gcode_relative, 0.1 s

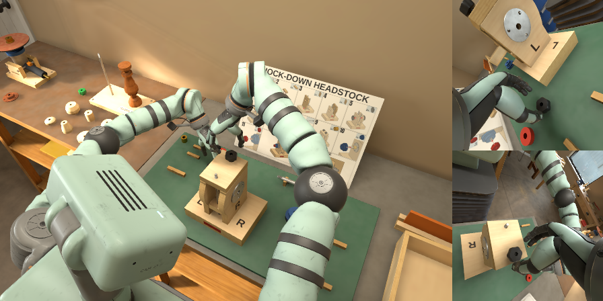R 495 52 271, 11 -19 -98, -51 83 -21, 46, tips 12 10 104, 20 68 105, 5 68 105. L 584 175 71, 0 -1 -100, 28 96 -1, 44, tips 12 -11 104, 20 -67 105, 6 -68 105. Base. Camera -18 -257 908, 58 36 -74, 50 -87 -3

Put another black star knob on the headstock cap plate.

T1 G91 G1 X0.0 Y0.0 Z0.0 A0.0 B0.0 C0.0 S45.9
T2 G91 G1 X0.7 Y-0.6 Z-7.5 A0.3 B0.4 C-0.5 S44.6
